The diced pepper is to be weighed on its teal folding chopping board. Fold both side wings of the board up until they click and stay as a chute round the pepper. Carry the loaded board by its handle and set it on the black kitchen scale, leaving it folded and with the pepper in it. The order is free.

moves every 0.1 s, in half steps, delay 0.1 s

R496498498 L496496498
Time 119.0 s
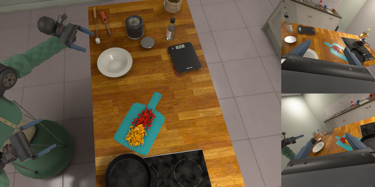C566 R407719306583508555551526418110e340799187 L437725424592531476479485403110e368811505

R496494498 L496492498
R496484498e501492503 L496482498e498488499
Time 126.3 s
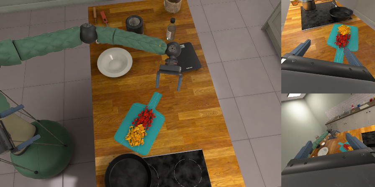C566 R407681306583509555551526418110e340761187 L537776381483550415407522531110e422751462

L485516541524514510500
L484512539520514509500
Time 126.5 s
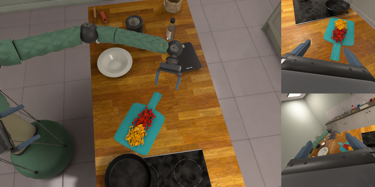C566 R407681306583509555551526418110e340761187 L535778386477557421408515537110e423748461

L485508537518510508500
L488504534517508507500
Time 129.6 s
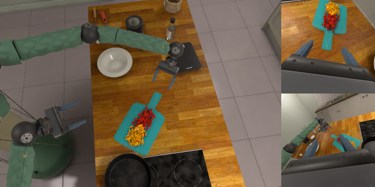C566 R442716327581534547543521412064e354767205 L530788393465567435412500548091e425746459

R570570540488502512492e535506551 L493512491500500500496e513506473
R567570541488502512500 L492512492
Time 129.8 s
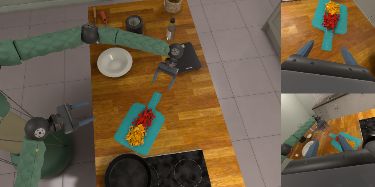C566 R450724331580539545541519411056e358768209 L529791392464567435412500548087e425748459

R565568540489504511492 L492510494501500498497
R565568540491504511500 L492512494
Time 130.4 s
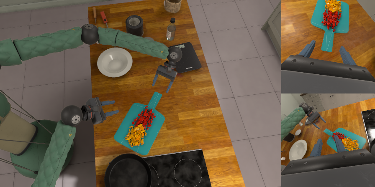C566 R473748345575554537536513408033e368768225 L528796390464567435412500548078e424749459

R567568541488504512492e536494574 L490512492500500500496
R565566540488504512500 L492512492
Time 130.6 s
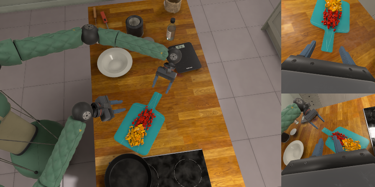C566 R481755349573559534535511407025e372767232 L528798390464567435412500548074e424749459

R567568541491502511492 L492512492501500498497
R568570539491502511500 L492512492
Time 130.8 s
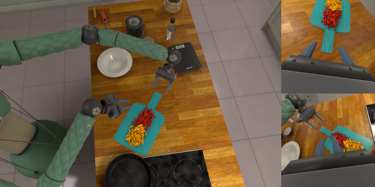C566 R488763354571564531533508406017e375766239 L528799389464567435412500548071e424750459

R566568539489504511493 L492512492
R565564540489504511500 L494510493
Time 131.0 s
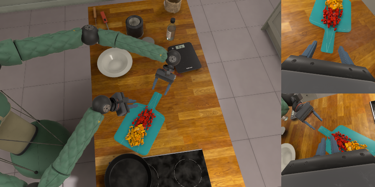C566 R496771358568568528532506406009e378765246 L527801388465568435412500548071e424751459

R567566541489502511500 L493508495500500500497
R564566538491502511500 L493504495
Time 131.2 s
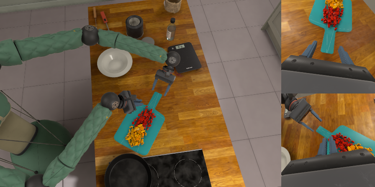C566 R503779362565572524531504405009e381763255 L527803388465568435412500548068e423752459

R556564532492502510491 L494502498
R545562523493502506500
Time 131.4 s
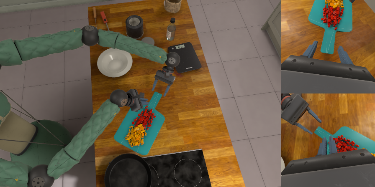C566 R510786366562576521530502405000e384761265 L527804387464567435412500548068e423752459

R537560515497502503500 L496496498
R525552508
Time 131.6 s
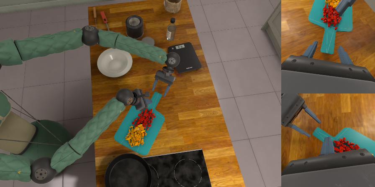C566 R515793369560577519530500405000e385761273 L527804388464567435412500548068e423752459

R514542504
R507528503498500499500
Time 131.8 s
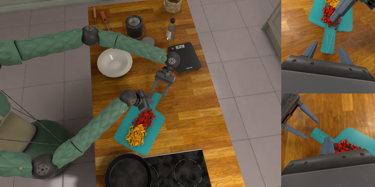C566 R518799370560578519529500404000e386762278 L526804387464567435412500548068e423752459

R502514501
R500504500
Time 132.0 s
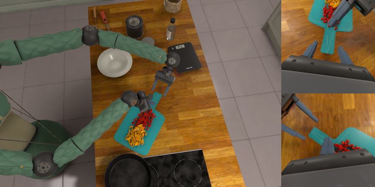C566 R519802370560578518530500404000e385763280 L526804387465567435412500548068e423752459

hold
R496496498
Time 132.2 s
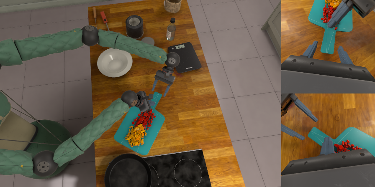C566 R519803370560578518529499404000e385763281 L526804387465567435412500548068e423752459

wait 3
R496494498
R494490498
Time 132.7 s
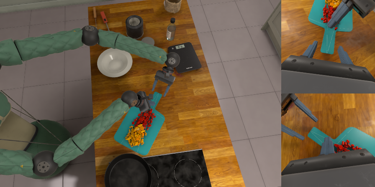C566 R519803370560578518529499404000e385763281 L526804387464567435412500548068e423752459

hold
hold
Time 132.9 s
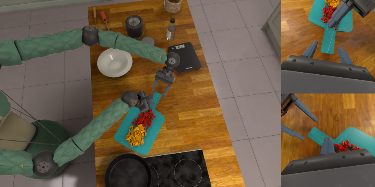C566 R519803370560578518529499404000e385763281 L527804387464567435412500548068e423752459

hold
R496496500 L496498500500500500494
R496498500 L496502500
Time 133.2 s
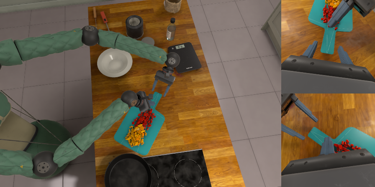C566 R519802370560578518529500404000e385763280 L526804387464567435412500548068e423752459

R496502500 L496508500
R496504500 L495512502
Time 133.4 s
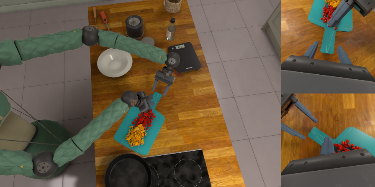C566 R519803370560578518529500404000e385763281 L526804387464567435412500548062e423753459

R495506502 L495516502
R497506503 L495518502
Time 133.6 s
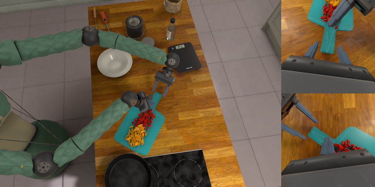C566 R519804370560578518529499404000e385763281 L526806388464567435412500548062e423753459

R497508503 L493516501
R497508503 L496512500
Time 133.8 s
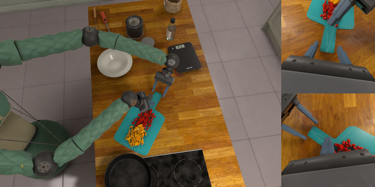C566 R519805370560578518529500404000e385764281 L526808388464567435412500548062e423754459

R494508504 L496506500
R494508504 L496504498500500500478
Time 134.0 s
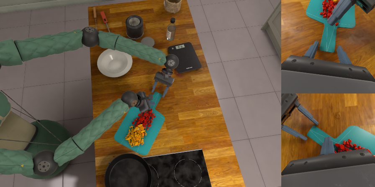C566 R519806371560578518529499404000e385764282 L526810388464567435412500548062e423755459

R497508503
R497508501
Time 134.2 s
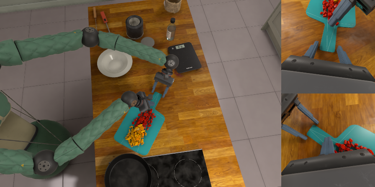C566 R519807371560578518529500404000e385765282 L526810388464567435412500548062e423755458

R497506501
R497506501
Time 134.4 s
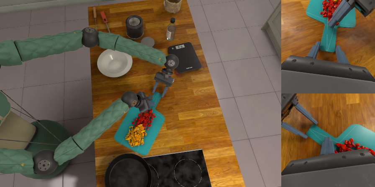C566 R519809372560578518529500404000e385765283 L526810388464567435412500548051e423755458

R497504501
R498506499
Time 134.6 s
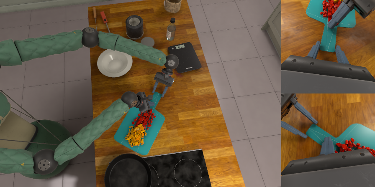C566 R519810372560578518529500404000e384766284 L526810388464567435412500548051e423755458

R498506499
R499510497
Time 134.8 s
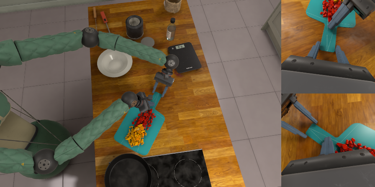C566 R519810372561577518529500404000e384766284 L526810388464567435412500548051e423755458

R499512497
R499514497
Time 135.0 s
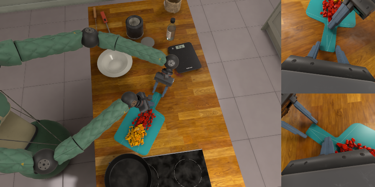C566 R519810372561577518529499404000e384766284 L526810388464567435412500548051e423755458

L494500498
R499516497 L494498498
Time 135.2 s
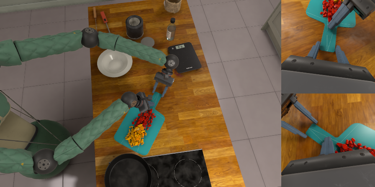C566 R519810372561577518530499404000e384766284 L526810388464567435412500548051e423755457

L494494498
L494492498
L494490498
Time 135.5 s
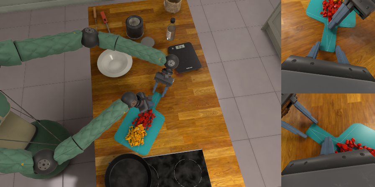C566 R519810372561577518530499404000e384766284 L526810388465567435412500548051e423755458

L494486498
L494484498
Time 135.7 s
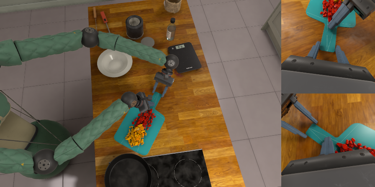C566 R519810372561577518530499404000e384766284 L526810388465567435412500548051e423755458

L494482498
L496480498
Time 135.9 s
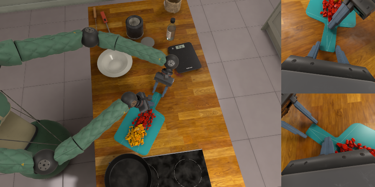C566 R519810372561577518530499404000e384766283 L526810388465568435412500548051e423755458

L496478498
L496476498
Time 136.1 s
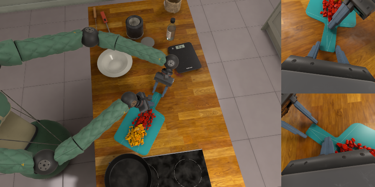C566 R519810372561577519530500404000e384766283 L526810388465568436412500548051e423755458

L496482498
hold
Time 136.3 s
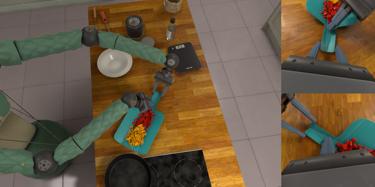C566 R519810372561577519530500404000e384766284 L526807388465567435412500548045e423754459

R499516497
L496504498
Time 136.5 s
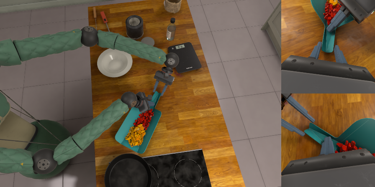C566 R519810372561577519530500404000e384766284 L526806388465567435412500548042e423754458

hold
hold
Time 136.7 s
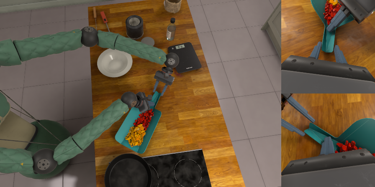C566 R519810372561577519530500404000e384766284 L526807388464567435412500548042e423754458

R499512497
R499506497
R493492495
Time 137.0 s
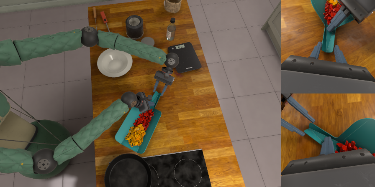C566 R519810372561577519530500404000e384766284 L526807388464567435412500548042e423754458

R485472494
R470444489
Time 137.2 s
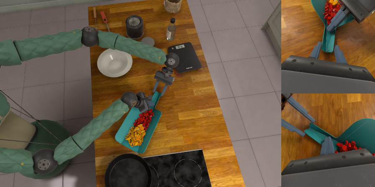C566 R518810372561577518530499404000e384766284 L526807388464567435412500548043e423754458

R457424489
R447414482 L496498498
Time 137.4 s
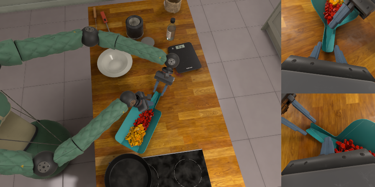C566 R516805371560578518529499404000e384765279 L526807388464567435412499548042e423754459

R437408480 L496496498501498498495
R429412477503500499500 L496494498
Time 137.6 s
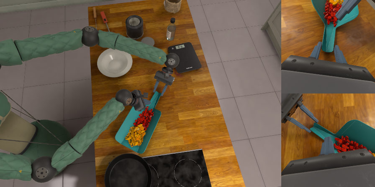C566 R511797370561577518529499404000e384764273 L526807388464567435412499548042e423754459

R424418475 L496494498501500498492
R417430470502500496500e486506444 L496492498
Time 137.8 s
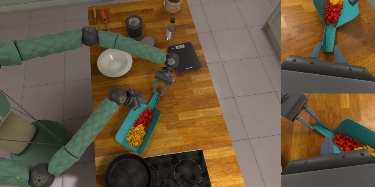C566 R504787367561577519529500404000e384763265 L526807388464567435412500548040e423754459

R413442466501502492500 L497494497500500500497
R404454460502502490500
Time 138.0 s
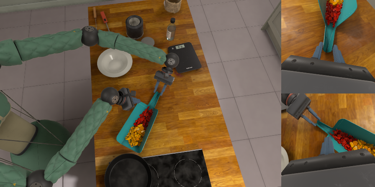C566 R496780364562576519529500404000e382763258 L526806388464567435412500548033e423753459

R402460459505502489500 L496494498501500498497
R400464458505502489500 L496492500
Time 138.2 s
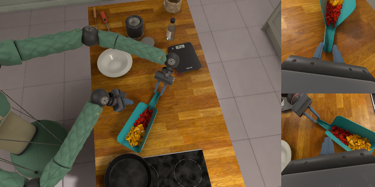C566 R486775360565573519528499404000e379765249 L526806388464567435412500548031e423753459

R399464457503502488500e465528438 L496492500500500500496
R410468462503502488500
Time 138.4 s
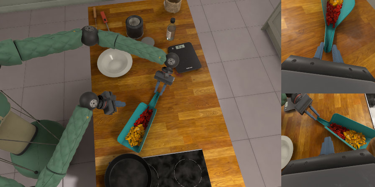C566 R476771356569570520527500404000e376767241 L526806388465568435412500548028e423753460

R424474468504502491500 L496496498500500500497
R445482477502502494500
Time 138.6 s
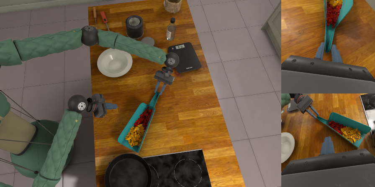C566 R466768352572567520527500404000e372769234 L526805388464567435412500548024e423753459

R462488486 L498496499500498500497
R481492494501500498500
